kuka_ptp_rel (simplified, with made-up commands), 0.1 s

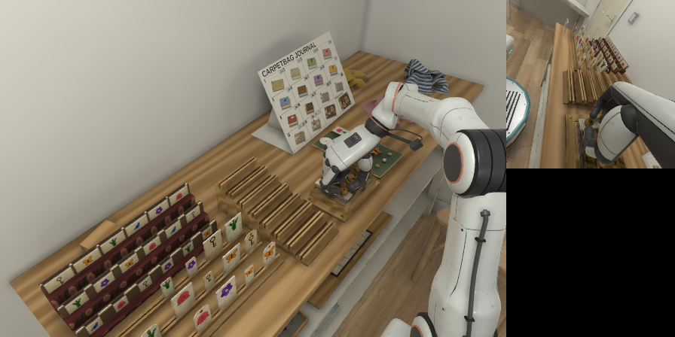R joints 50 14 99 6 98 -147, 449 -274 864, 0 0 -100, 54 84 0, 9, tips 24 45 154, 25 88 157, 9 62 105, -14 57 94, -30 56 84. Torso joints 326. Base. Camera 92 474 1634, 52 -56 -65, -75 -66 -3

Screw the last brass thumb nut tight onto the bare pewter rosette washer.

GRIP(2.3)
